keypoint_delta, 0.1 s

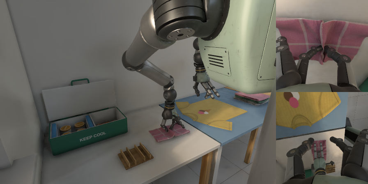R 390 359 909, 12 99 -9, 40 -13 -90, 44, tips 0 -32 145, 23 101 131, 0 30 147, -23 103 129. L 174 555 837, 0 100 0, -93 0 -37, 0, tips 0 13 144, 23 -95 136, 0 -4 146, -23 -94 136. Base. Camera 573, -1 34 94, 100 3 0

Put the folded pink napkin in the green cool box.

R500500500498501505501500497i500502498m500500500r500499500 L499504499497499498505499501t500486494i500507505m500521488r500507504 B500500500
